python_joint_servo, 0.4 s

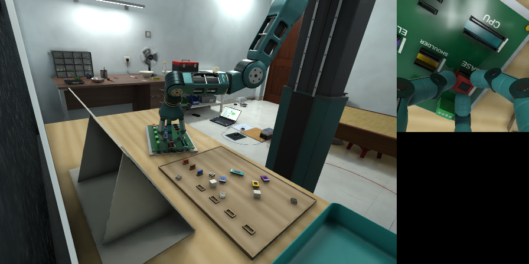R joints 8 17 72 -40 -88 -90, 461 -126 47, 0 0 -100, 13 99 0, 20, tips 0 -18 152, 16 9 152, -16 9 153. Torso joints 801. Base. Camera 681 582 400, -40 -83 -39, -91 41 7
arm.servo_j([0.145, 0.293, 1.259, -0.694, -1.543, -1.570])
arm.gripper.move(0.020)
arm.move_thumb(0.000, -0.018, 0.152)
arm.move_index(0.016, 0.009, 0.152)
arm.move_middle(-0.016, 0.009, 0.153)
torso.move(0.801)
base.move(0.000, 0.000, 0.000)

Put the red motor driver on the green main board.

arm.servo_j([0.144, 0.297, 1.233, -0.695, -1.525, -1.555])
arm.gripper.move(0.005)
arm.move_thumb(0.000, -0.015, 0.152)
arm.move_index(0.009, 0.005, 0.149)
arm.move_middle(-0.008, 0.004, 0.149)
